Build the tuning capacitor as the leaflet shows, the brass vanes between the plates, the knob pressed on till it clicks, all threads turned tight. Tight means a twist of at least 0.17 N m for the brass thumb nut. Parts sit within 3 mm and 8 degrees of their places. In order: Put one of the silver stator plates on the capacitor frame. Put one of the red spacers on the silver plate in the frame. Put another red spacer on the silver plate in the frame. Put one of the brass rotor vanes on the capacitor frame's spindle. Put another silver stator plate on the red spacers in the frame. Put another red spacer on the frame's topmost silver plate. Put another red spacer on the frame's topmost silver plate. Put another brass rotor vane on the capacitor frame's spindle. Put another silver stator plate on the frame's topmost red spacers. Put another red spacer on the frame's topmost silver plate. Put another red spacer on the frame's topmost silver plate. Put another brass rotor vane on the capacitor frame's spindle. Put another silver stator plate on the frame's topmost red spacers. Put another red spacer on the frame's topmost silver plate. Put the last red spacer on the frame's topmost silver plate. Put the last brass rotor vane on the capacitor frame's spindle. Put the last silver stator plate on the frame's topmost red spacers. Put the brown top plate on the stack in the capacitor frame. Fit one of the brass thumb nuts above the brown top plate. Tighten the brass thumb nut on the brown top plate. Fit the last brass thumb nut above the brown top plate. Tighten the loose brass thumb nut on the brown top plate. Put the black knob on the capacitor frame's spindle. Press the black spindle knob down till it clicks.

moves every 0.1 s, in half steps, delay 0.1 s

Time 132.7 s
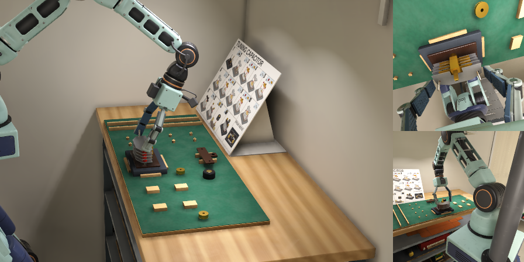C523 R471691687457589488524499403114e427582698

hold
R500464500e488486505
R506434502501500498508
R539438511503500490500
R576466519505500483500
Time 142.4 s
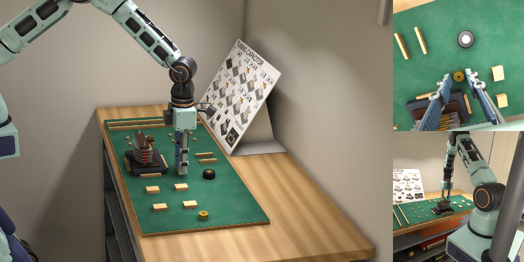C523 R499705674500600500524500403036e430583688

hold
R500500500500500500484
hold
hold
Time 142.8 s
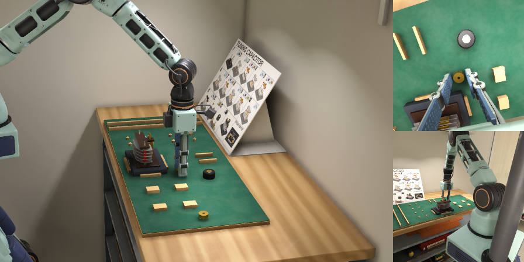C523 R499705674501600500524500403026e430583688

hold
hold
R501500498500500500494
hold
hold
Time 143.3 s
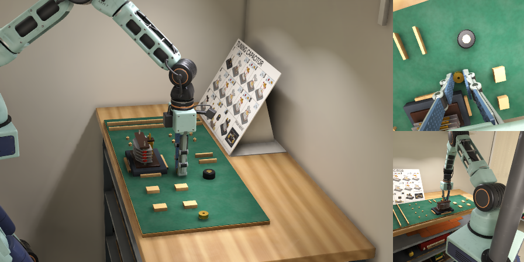C523 R499705674501600500524500403024e430583688

hold
R500474500
R499446502500498500500
R491420502500486500500
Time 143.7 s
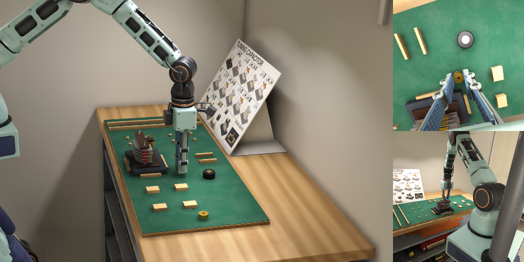C523 R499700674501600500525500403024e428580688

R481408501500474500500
R470404502499468502500
R460412503499466502500
R440438508499464502500
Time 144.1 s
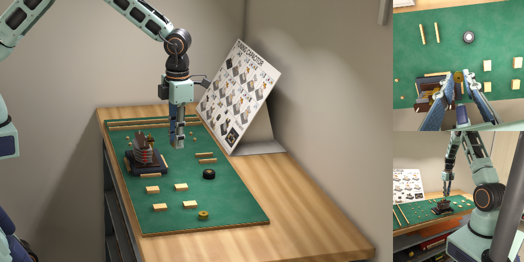C523 R493680674501600500545499411024e416569685

R418466511499464502500
R410502511499464502500
R419528507499468502500
R451526503501480502500
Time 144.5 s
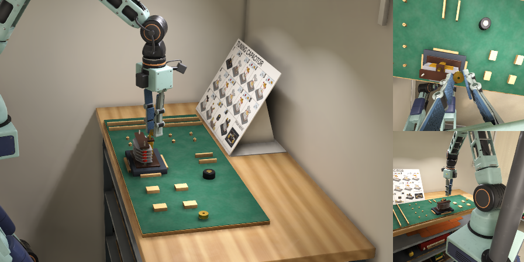C523 R475679676501600499567499426024e402560683

R483510502501492502500
hold
hold
hold
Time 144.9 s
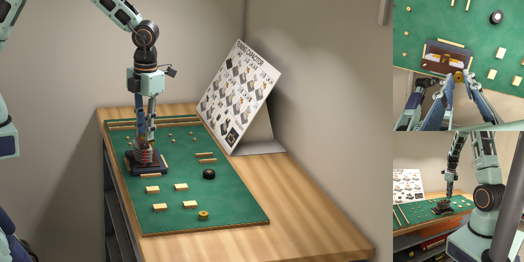C523 R473680676500600500570500429024e402559683

R502504501
R502508499
R501510498
R500510500
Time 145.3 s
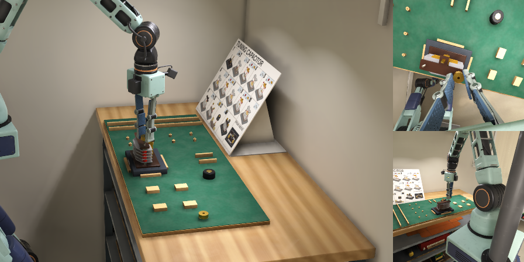C523 R473681676500600500570500429024e403560683

R499510502
R500510500498502499500
R500510500
R500510500500500500500
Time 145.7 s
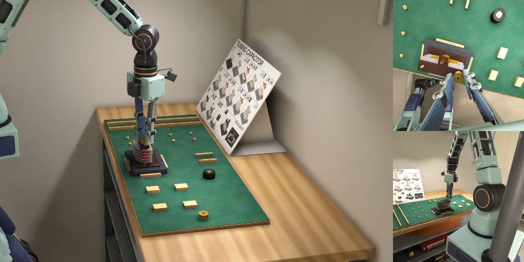C523 R473684676500600499569499428024e404560683

hold
R500500500
hold
hold
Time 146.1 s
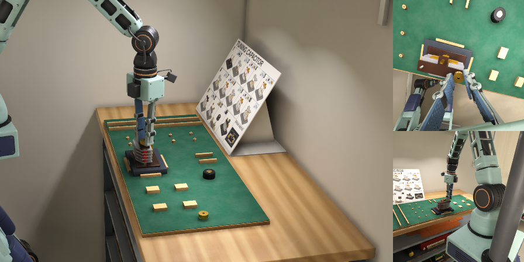C523 R473684676500600499569499428024e404560683

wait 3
R502500501500500500492
hold
R502500501500514500500
R500500500500554500500
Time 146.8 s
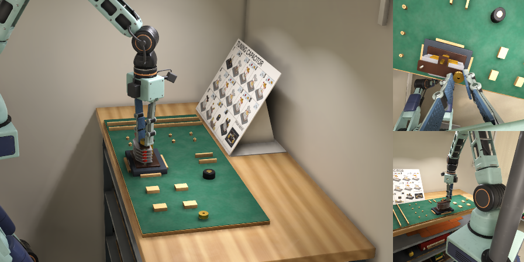C523 R473684676500600499567499425024e404561684

R500500500500592500500
R500500500500608500500
R500500500500610500500
R500500500500610500500
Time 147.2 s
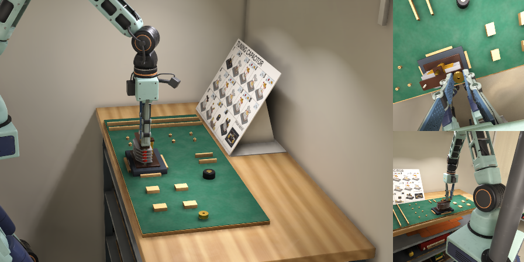C523 R473684676500600500499500400024e404561688

R500500500498610499500
R500500500498612499500
R500500500498610499500
R502500501498610499500
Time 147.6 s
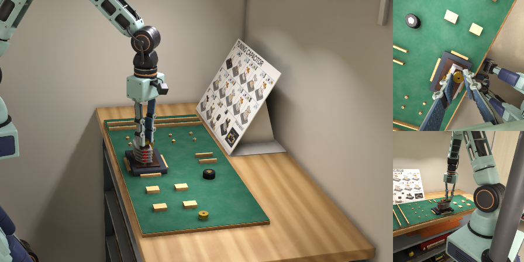C523 R473684676500600500426499433024e404562694

R502500501498602499500
R502500501498574499500
R502500501500550500500
R502500501500538500500
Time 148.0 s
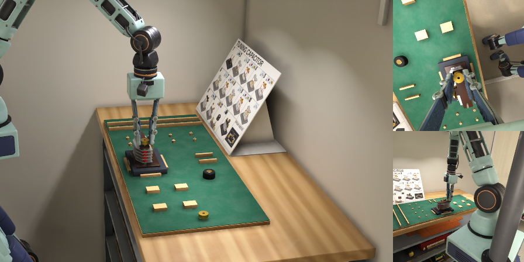C523 R473684676500600500401500485024e405564698

R502500501500536500500e501506519
R502500501500536500500
R502500501498544499500
R502500501498572499500
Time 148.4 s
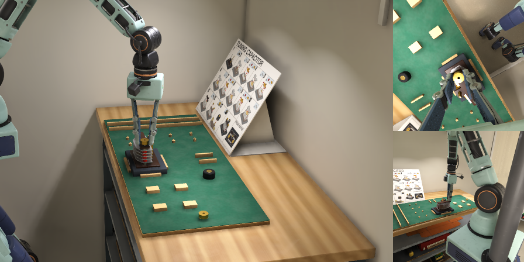C523 R473684676499600500401500515024e405565702

R502500501498598499500
R502500501498608499500
R502500501499610498500
R502500501499610498500
